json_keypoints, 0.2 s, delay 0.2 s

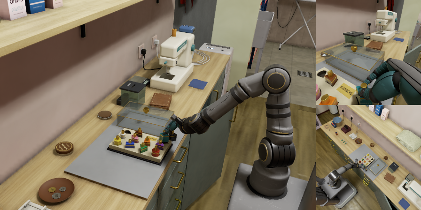R 500 -73 93, 67 13 -73, 18 -98 0, 2, tips 13 29 105, 13 50 105, 5 37 55. Base. Camera 159 1012 845, 29 -83 -48, -93 -36 6
{"arm": {"points": [419.6, -88.4, 180.5, 498.2, -62.7, 92.9, 502.1, -84.0, 92.8], "thumb": [12.7, 29.3, 104.6], "index": [13.1, 50.3, 105.3], "middle": [5.3, 36.8, 54.8]}, "base": [0.0, 0.0, 0.000]}

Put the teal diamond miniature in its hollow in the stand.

{"arm": {"points": [418.2, -82.1, 175.3, 498.8, -61.7, 88.2, 501.9, -81.5, 88.7], "thumb": [13.6, 36.0, 102.4], "index": [14.1, 43.5, 103.3], "middle": [5.2, 36.8, 54.6]}, "base": [0.1, 0.0, 0.000]}
